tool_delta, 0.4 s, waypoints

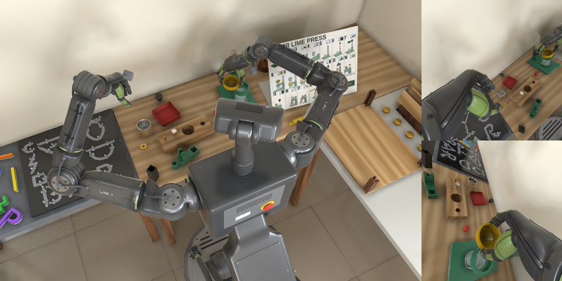R 57 1112 1039, -1 100 3, -98 -2 21, 61, tips 16 9 124, 24 86 126, 6 86 125, -10 43 56, -22 42 51. L -294 897 775, 25 97 5, 15 1 -99, 35, tips 16 -21 125, 21 -72 125, 5 -72 125, -13 -72 122, -27 -75 109. Base. Camera 1309, -2 83 56, 100 3 0

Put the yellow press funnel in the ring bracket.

R459462510500499497485t501529495i499485499m500485497r500500500l501499501 L500500500500500500501t500500500i500499500m500500500r500500500l500500500 B500500500
